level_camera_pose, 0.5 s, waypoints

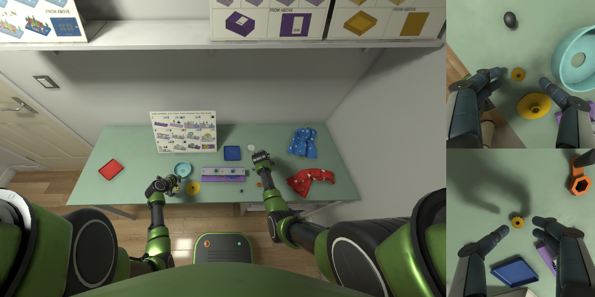R 224 946 470, 0 100 4, -44 4 -90, 38, tips 0 -28 145, 12 27 147, -12 27 147. L -291 957 329, -2 99 12, 45 -10 89, 61, tips 0 40 145, 12 -38 147, -12 -39 146. Base. Head 0 57. Camera 1796, 0 84 54, 100 0 0
R556736368500600504456504410038t500500500i500500500m500500500 L427739332498599512545490589061t500500500i500500500m500500500 B500500500 E500500

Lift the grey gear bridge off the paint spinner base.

R555727357500598520458518411038 L427736332496598519599501515061
